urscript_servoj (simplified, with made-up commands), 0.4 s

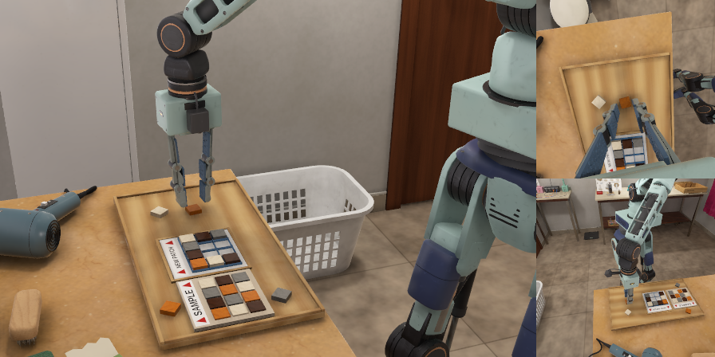R joints 11 60 -40 86 45 51 36, 483 -333 54, 0 0 -100, -98 21 0, 31. Torso joints 432. Base. Camera 1099 660 653, -55 -70 -44, -79 62 0
servoj([0.1845, 1.0426, -0.6962, 1.5065, 0.7918, 0.8948, 0.6271])
rq_move(198)
set_torso([0.432])
set_base([0.000, 0.000, 0.0000])

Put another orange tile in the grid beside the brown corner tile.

servoj([0.1874, 1.0488, -0.6950, 1.5026, 0.7926, 0.8908, 0.6276])
set_base([0.000, 0.000, -0.0001])
